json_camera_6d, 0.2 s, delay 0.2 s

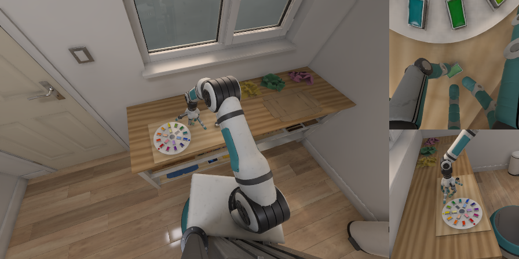R -17 -62 1037, 0 54 84, 35 -79 50, 29, tips 0 -22 147, 113 -37 129, 13 18 147, -13 18 147, -113 -37 129. Camera 886, 0 -54 -84
{"arm": {"position": [-0.017, -0.062, 1.037], "rotation": [-0.938, -0.293, 0.184, 0.346, -0.792, 0.503], "gripper": 0.029, "thumb": [0.000, -0.022, 0.147], "index": [0.113, -0.037, 0.129], "middle": [0.013, 0.018, 0.147], "ring": [-0.013, 0.018, 0.147], "little": [-0.113, -0.037, 0.129]}}

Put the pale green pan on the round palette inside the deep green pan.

{"arm": {"position": [-0.018, -0.054, 1.052], "rotation": [-0.947, -0.271, 0.172, 0.321, -0.799, 0.508], "gripper": 0.028, "thumb": [0.000, -0.022, 0.146], "index": [0.113, -0.037, 0.130], "middle": [0.013, 0.018, 0.147], "ring": [-0.013, 0.018, 0.147], "little": [-0.114, -0.037, 0.128]}}
